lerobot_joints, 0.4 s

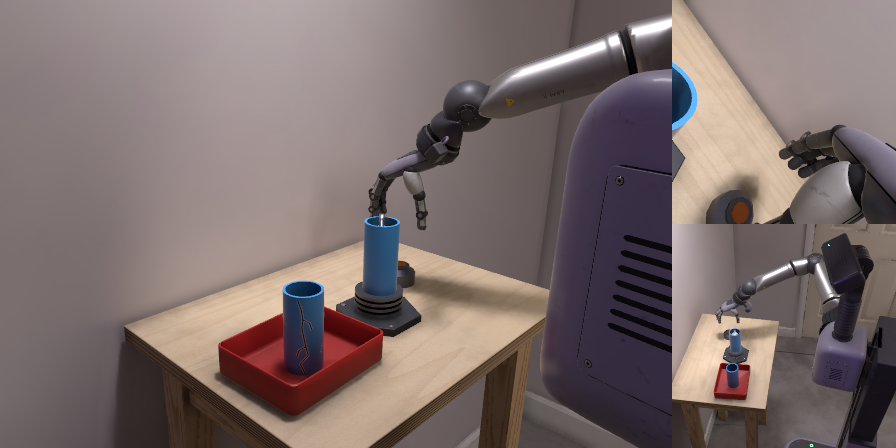R joints 132 58 35 102 92 35 -154, 548 -232 118, 0 0 -100, 97 26 0, 70, tips 13 -2 105, 18 80 106, 3 80 106, -10 80 102. Torso joints 784. Base. Camera -56 356 380, 75 -58 -31, -61 -79 1
{"j1.pos": 132.3, "j2.pos": 57.7, "j3.pos": 34.8, "j4.pos": 102.3, "j5.pos": 91.8, "j6.pos": 34.6, "j7.pos": -153.8, "grip.pos": 86, "thumb_x.pos": 12.8, "thumb_y.pos": -2.1, "thumb_z.pos": 104.7, "index_x.pos": 17.9, "index_y.pos": 80.0, "index_z.pos": 105.7, "middle_x.pos": 3.1, "middle_y.pos": 80.4, "middle_z.pos": 105.7, "ring_x.pos": -10.2, "ring_y.pos": 80.1, "ring_z.pos": 102.3, "t1.pos": 784.5, "forward.pos": 0.0, "left.pos": 0.0, "turn_left.pos": 0.0}

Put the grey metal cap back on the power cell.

{"j1.pos": 123.6, "j2.pos": 56.1, "j3.pos": 33.5, "j4.pos": 97.5, "j5.pos": 88.7, "j6.pos": 26.2, "j7.pos": -153.9, "grip.pos": 87, "thumb_x.pos": 12.9, "thumb_y.pos": -2.0, "thumb_z.pos": 104.7, "index_x.pos": 17.8, "index_y.pos": 79.4, "index_z.pos": 105.6, "middle_x.pos": 3.1, "middle_y.pos": 79.8, "middle_z.pos": 105.7, "ring_x.pos": -10.1, "ring_y.pos": 80.3, "ring_z.pos": 102.3, "t1.pos": 784.5, "forward.pos": -0.2, "left.pos": -0.1, "turn_left.pos": 0.0}
